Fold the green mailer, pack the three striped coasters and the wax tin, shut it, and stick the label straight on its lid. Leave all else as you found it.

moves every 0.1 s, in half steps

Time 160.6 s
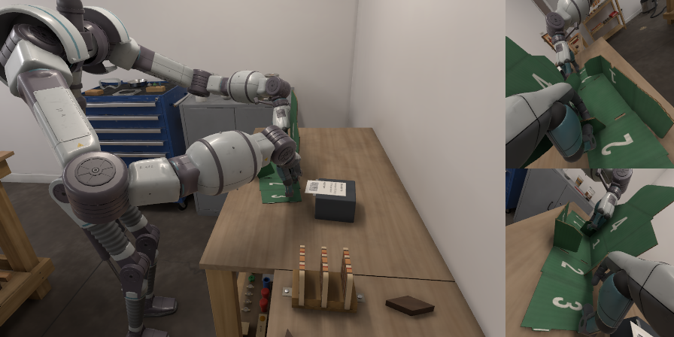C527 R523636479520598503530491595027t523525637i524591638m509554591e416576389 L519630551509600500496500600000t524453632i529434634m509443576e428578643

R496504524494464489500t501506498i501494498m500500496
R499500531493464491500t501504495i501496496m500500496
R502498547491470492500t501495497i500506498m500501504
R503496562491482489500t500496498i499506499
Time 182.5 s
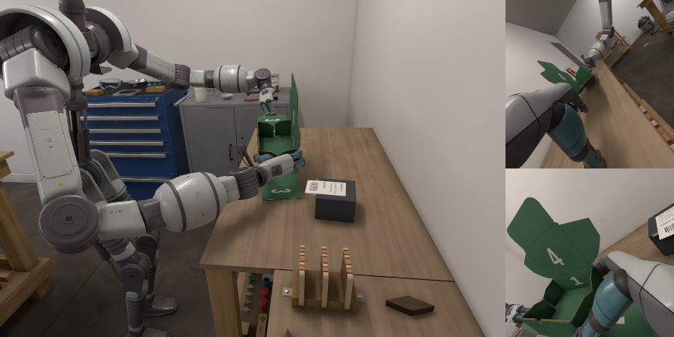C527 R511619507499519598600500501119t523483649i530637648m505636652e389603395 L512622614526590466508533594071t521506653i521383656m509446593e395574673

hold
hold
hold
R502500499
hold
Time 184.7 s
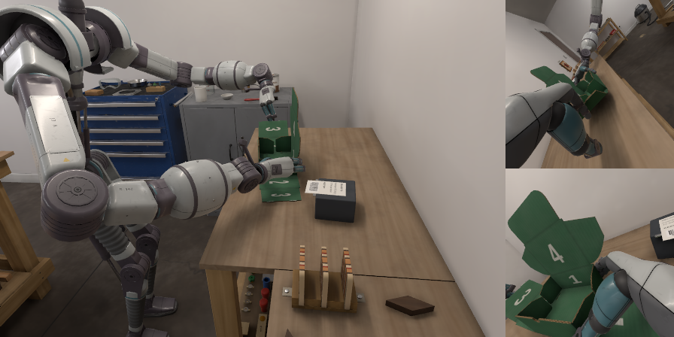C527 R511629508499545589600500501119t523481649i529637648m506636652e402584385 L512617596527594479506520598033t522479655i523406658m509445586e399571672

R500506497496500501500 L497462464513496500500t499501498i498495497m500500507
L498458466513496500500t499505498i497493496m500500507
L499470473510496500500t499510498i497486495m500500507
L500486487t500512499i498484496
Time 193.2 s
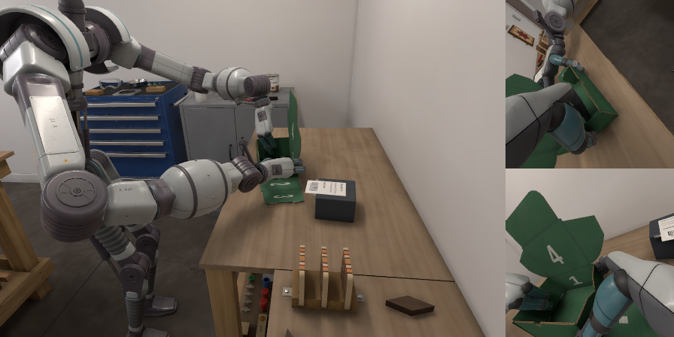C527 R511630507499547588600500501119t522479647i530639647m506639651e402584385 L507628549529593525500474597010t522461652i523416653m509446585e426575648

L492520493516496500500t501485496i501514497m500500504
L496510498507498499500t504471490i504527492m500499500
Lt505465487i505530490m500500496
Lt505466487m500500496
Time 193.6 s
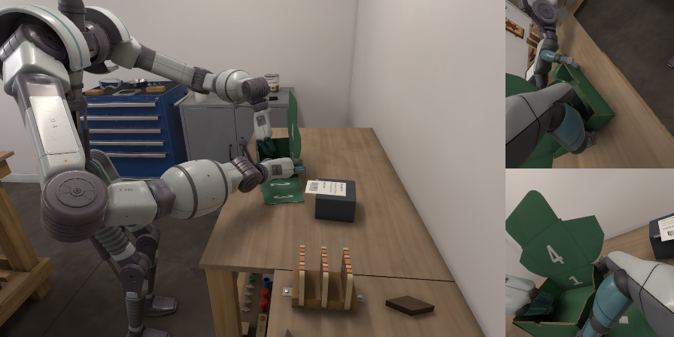C527 R511630507499547588600500501119t522479647i530638647m506639651e402584385 L506630548529590532498468595005t521459652i524422653m509445587e428575646

Lm500500496
L498502497m500500496
Ri500498501 Lm500500496
L497502500496500501500m500500496
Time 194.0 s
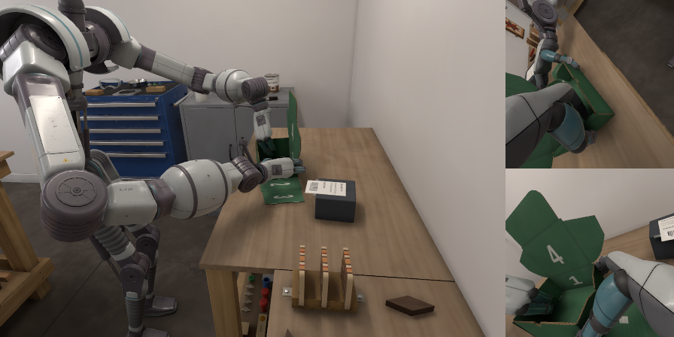C527 R511630507499547588600500501119t521479647i530639647m506639651e402584385 L506630549529590532497468595004t521458652i524422653m509446582e427575646

L500502503488500502500
L499502506486500501500
L498500507484500500500m500499498
Rt501501500 L498500507486502498500
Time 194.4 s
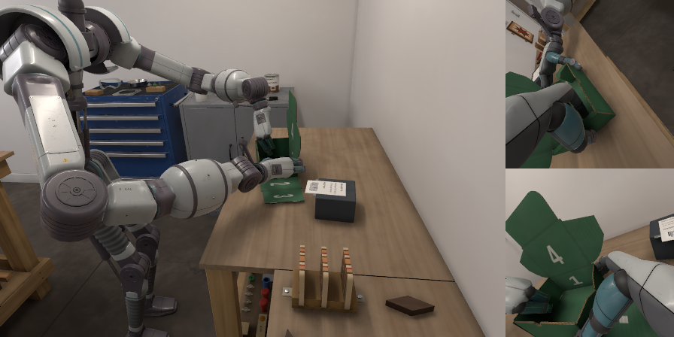C527 R511630507499547588600500501119t522479647i530639647m506639651e402584385 L506630549529593524497476597003t521457651i524423653m509445580e424576649

L499502508486502498500e482498522
L501502507490500500500
Rt499501500
hold
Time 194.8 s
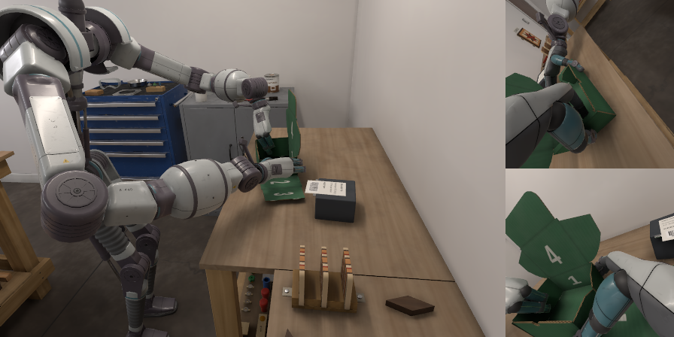C527 R511630507499547588600500501119t523479647i530638647m506639651e402584385 L506629550529594518497482598003t521457651i524424653m509443579e422576652

Rt497501500i499499501
Lt506470487m500501500
Rt497501501
Rt497501501
L502504499506500501500
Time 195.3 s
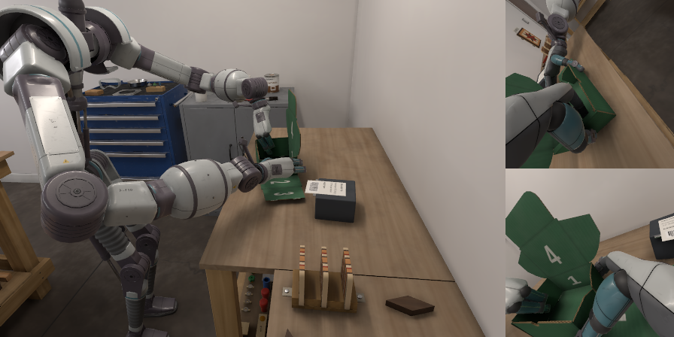C527 R511630507499547588600500501119t521478647i529639647m506639651e402584385 L506629550529594519497481598003t522457651i524424653m509443578e422575652

L500504497511500501500
Ri500499500 L501504494517500502500
L501504494517500502500t504478492i503517494
L501504494511500501500t501493498i501506498
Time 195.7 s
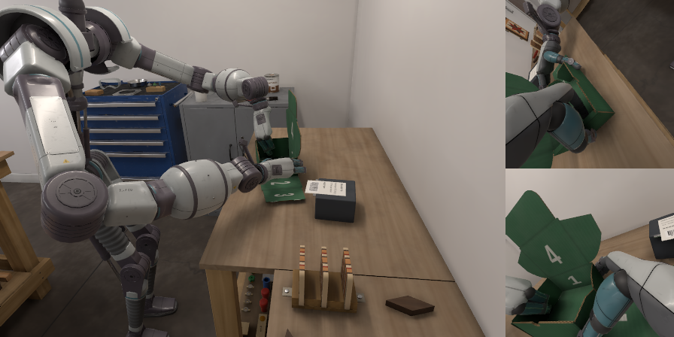C527 R511630507499547588600501501119t519479647i528639647m506639651e402584385 L506630550529591529498470595002t522456651i524424653m509444579e426574649

Rt501502500 Lt500501500i500499500m500499500
Ri502499501 Lt500501500
Rt502502500 Li500499500
Lt500499499i500499500
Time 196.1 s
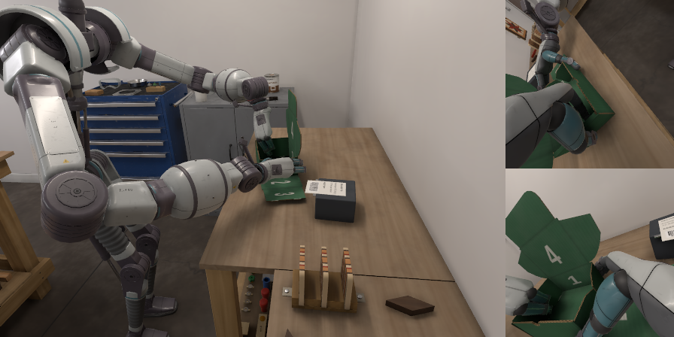C527 R511630507499547588600500501119t520480647i530640647m506639650e402584385 L506630549529591530498469595007t522460652i524422653m509443579e427574648

Lt500501499i499497500
Rt501500500 Lt500502499i499496500
hold
Rm499499500 L499506498
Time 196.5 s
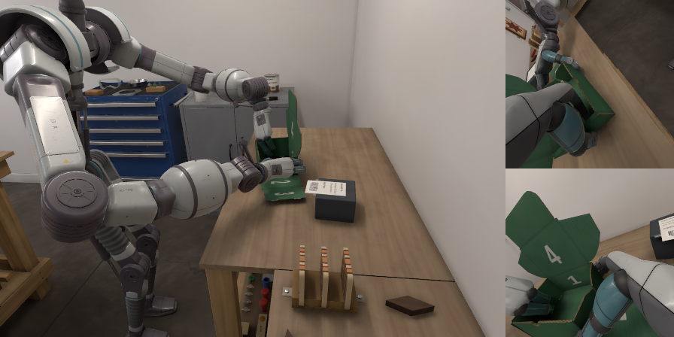C527 R511630507499547588600500501119t521480647i530640647m506639650e402584385 L506630549528591530498469595011t522462651i523418653m509443579e427574648

Ri500498500 L498512497503500500500i500499500
L496516495503498500500t500503502i499496502m499503514
Rt501500500i500498500 L498516494503498500500t500498501i500500501m499503512
Rt501500501 Lt501493499i501506499m500501506
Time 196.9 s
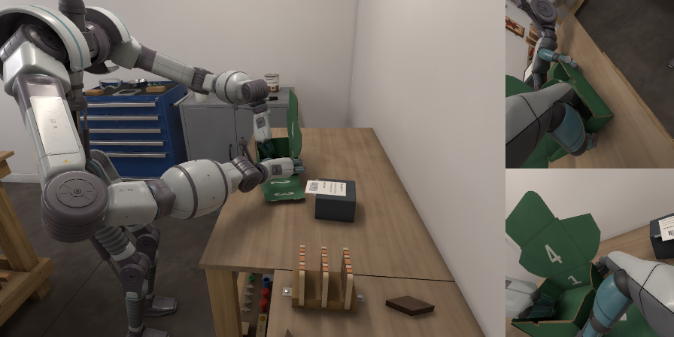C527 R511630507499547588600500501119t521479647i530639646m506639650e402584385 L505632548528591532497468595012t521464652i523417654m508446590e427575647

Ri500498501 L499508498t501491498i501507499m500500496
Rm501500500 Lt501489498i501507499m500500496
Lt502479494i502516496m500500496
Lt503469489i504525491m500500496
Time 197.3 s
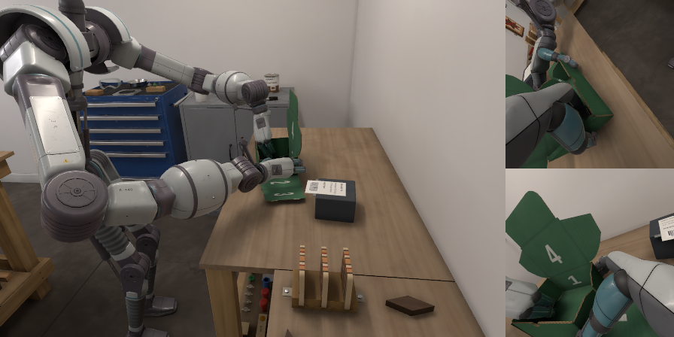C527 R511630507499547588600501501119t521478647i530639647m506639650e402584385 L505633549528591532497468595005t521460652i524423653m509446584e427576646

Ri500499501
Lt504469488i504524490m500500497
Rt501503501 Li504523491m500499497
Lt504470489i504524491
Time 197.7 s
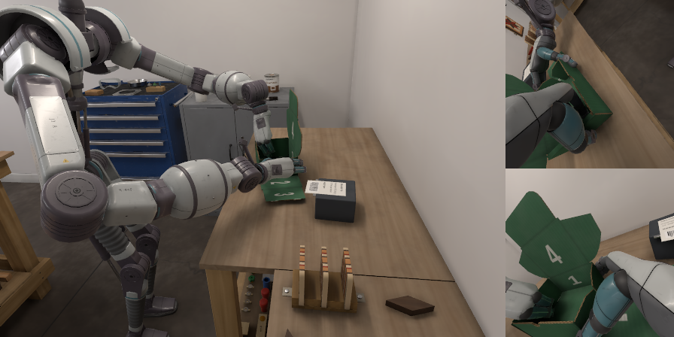C527 R511630507499547588600500501119t521478647i529640647m506639650e402584385 L505633549528590532496468595001t522457651i524426652m509445580e427576647

Lt504470488m500499498
Lm500499499
Ri501497501 Lt504471488i504523490
L498502497t503478492i503516493
Rt502503500 L497502500t503484495i502510496m500500499
L498500501t502490497i501505498
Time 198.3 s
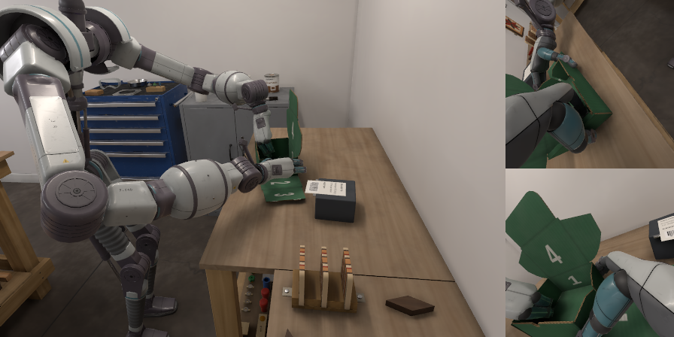C527 R511630507499547588600500501119t521479647i529639647m507639650e402584385 L505633549528591532497468595002t522457651i524425653m509444578e427576647

Lt502493498i500503499
Rt501502501 Lt502493499
Ri501497501m499500500 Li501505499m500500501
Rt501501501 Lt502491498i501507499
L500502497t500496498i500503499
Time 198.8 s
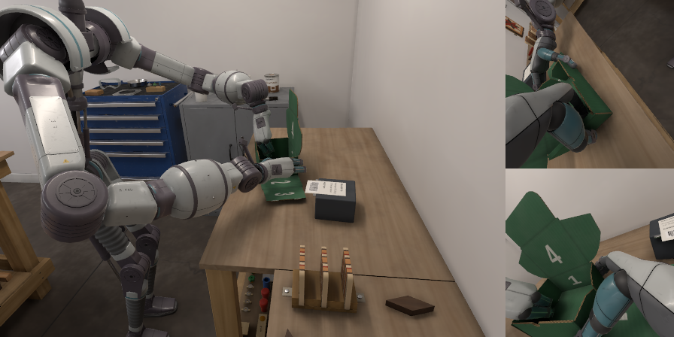C527 R511630507499547588600500501119t522480647i530640646m506639650e402584385 L505632549528591532497468595003t522457652i524424653m509444578e427575647

L500500497t500500499i500500499m500500499
Rm500499501 L499482496497498500500i500499500m500500499
L499460496492498499500t500500499i500499500
Rm500499500 L499454498482498499500t500499499i500499500
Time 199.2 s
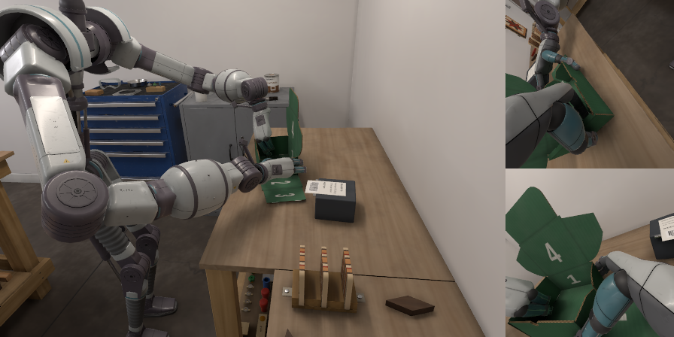C527 R512630507499547588600500501119t522479647i530639646m506639651e402584385 L505629548528591530496470595008t522462652i524422653m509444578e427575648

Rt500501501i500497502 L498464504470498501500t500499499i500498500
L497478510464498500500t500499499i499495500
Rt498502500i499497501 L501486514463498499500
L500494513462498497500t500492498i499497500
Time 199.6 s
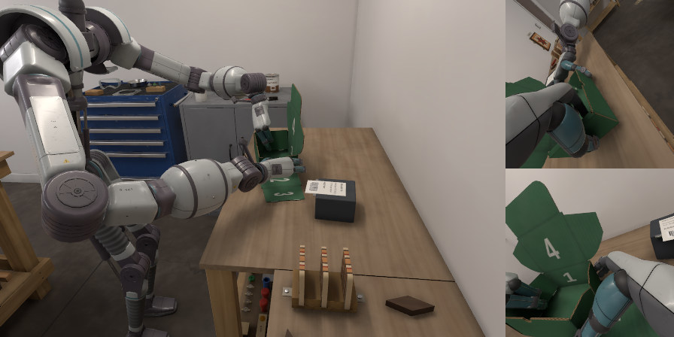C527 R511630508499547588600500501119t523478647i531639647m506638650e402584385 L504624549527596510495492600021t522471653i523417653m509443578e419576655

Rt497503500 L502502512462498497500t500489498
Ri498498501 L502506512462498497500t500487497m500502499
L500508513461498496500t499489498i499495501m500503502
L500506510471498495500t499496500i500500501m500502514
